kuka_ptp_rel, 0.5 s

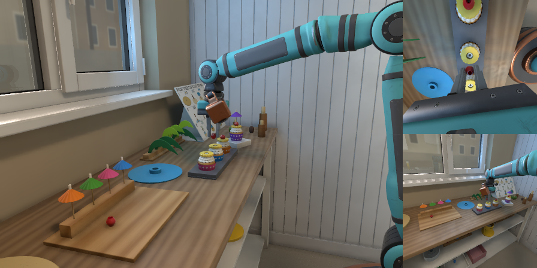R joints -2 4 101 1 75 -117, 694 20 124, 0 1 -100, -87 -48 0, 19. Camera 87 903 373, 58 -78 -23, -80 -60 -2

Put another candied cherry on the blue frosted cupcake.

PTP_REL {A1 0.50, A2 0.03, A3 0.01, A4 0.00, A5 -0.05, A6 -0.50}
GRIP(18.2)
